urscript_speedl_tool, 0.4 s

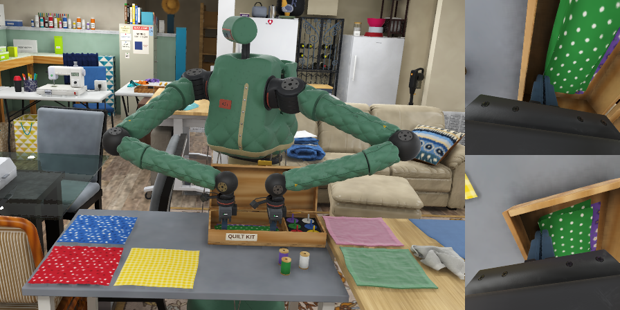R 4 793 1672, 0 100 10, -2 -10 99, 2. L 193 794 1676, 0 99 10, -3 -10 99, 2. Base. Camera 836, 1 28 96, 100 -5 0

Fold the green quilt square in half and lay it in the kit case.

speedl(in_tool([0.001, 0.000, -0.001, 0.00, 0.00, 0.00]), a=5) # right
rq_move(209) # right
speedl(in_tool([-0.001, -0.001, -0.001, -0.01, 0.00, 0.00]), a=5) # left
rq_move(209) # left
set_base([0.000, 0.000, 0.000])
